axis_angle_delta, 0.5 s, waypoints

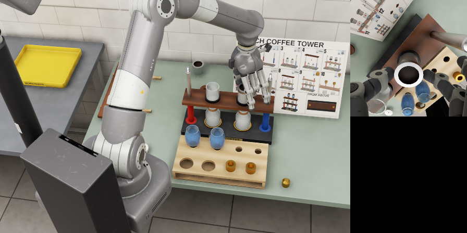R 661 -55 236, 0 0 -100, -50 -87 0, 50, tips 0 -38 176, 30 94 176, 0 36 178, -30 95 176. Base. Camera -469 -607 1451, 53 42 -74, 55 -83 -7

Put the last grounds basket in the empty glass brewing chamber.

position: -0.1 1.9 3.5; rotation: 0.05 0.13 0.99 4.8; gripper: 7.0; thumb: 0.0 -1.0 0.0; index: 0.0 2.6 -1.5; middle: 0.0 1.0 0.0; ring: 0.0 2.5 -1.6
base: 0.0 0.0 0.0
